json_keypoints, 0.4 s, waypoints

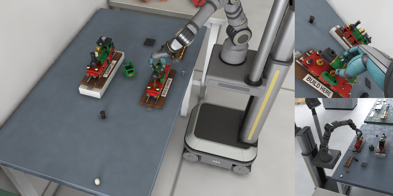R 383 358 150, 0 0 -100, 100 -2 0, 25, tips 12 21 104, 20 59 105, 5 59 105. Base. Camera 117 1343 1061, 21 -64 -74, -95 -30 -1
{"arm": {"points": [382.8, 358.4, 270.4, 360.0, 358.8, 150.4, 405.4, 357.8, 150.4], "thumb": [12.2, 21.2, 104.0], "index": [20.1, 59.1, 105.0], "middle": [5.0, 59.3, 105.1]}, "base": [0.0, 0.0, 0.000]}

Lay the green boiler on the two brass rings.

{"arm": {"points": [382.7, 358.5, 266.8, 367.4, 358.7, 146.8, 397.9, 358.1, 146.8], "thumb": [14.8, 43.4, 96.3], "index": [19.1, 47.5, 102.0], "middle": [5.3, 47.4, 101.0]}, "base": [0.0, -0.1, 0.000]}
